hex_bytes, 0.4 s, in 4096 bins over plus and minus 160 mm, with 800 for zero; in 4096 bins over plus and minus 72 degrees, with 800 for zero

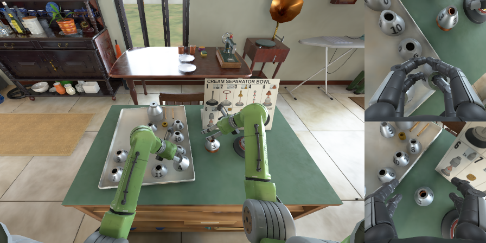R 158 552 490, -34 81 48, 75 -7 65, 108, tips 18 -62 147, 18 62 147, -18 62 147, -18 -62 147. L -25 607 375, 42 86 30, 82 -21 -53, 0, tips 18 8 146, 18 -5 146, -18 -10 145, -18 8 145. Base. Camera 699, 0 72 70, 100 0 0

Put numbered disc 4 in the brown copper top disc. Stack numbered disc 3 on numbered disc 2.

79D7D98958D17B66C6240800800800800800800800800800800800800800800800800800800FFD800800800800800800800800800800800800800800800
